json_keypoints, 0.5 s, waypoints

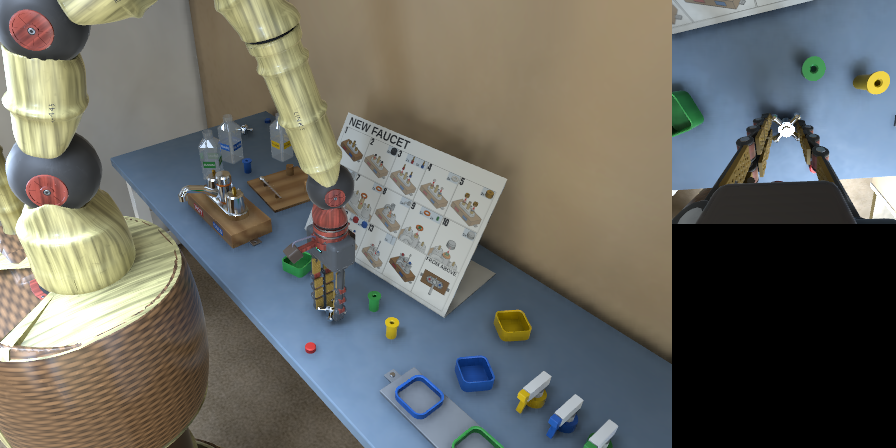R 404 -198 31, 0 0 -100, -7 -100 0, 38. Base. Camera -101 -818 809, 52 62 -59, 77 -64 0
{"arm": {"points": [404.8, -197.7, 150.9, 406.4, -169.2, 30.9, 402.3, -226.6, 31.0]}, "base": [0.0, 0.0, 0.000]}

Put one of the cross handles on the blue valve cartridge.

{"arm": {"points": [405.2, -160.0, 198.0, 399.6, -137.2, 77.9, 410.4, -183.8, 78.1]}}
